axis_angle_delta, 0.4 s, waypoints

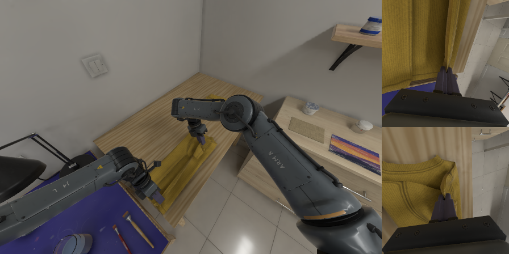R 546 -299 53, -39 -15 -91, -84 -34 41, 4. L 395 21 41, -46 -18 -87, -81 -32 50, 3. Base. Head -30 50. Camera 227 -38 671, 56 -32 -77, -50 -87 0

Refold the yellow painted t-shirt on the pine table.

right position: 0.3 0.1 -0.9; rotation: -0.89 0.43 0.13 0.2; gripper: 0.4
left position: 0.2 0.1 -0.7; rotation: -0.29 0.96 -0.04 1.6; gripper: 0.3
base: 0.0 0.0 0.0
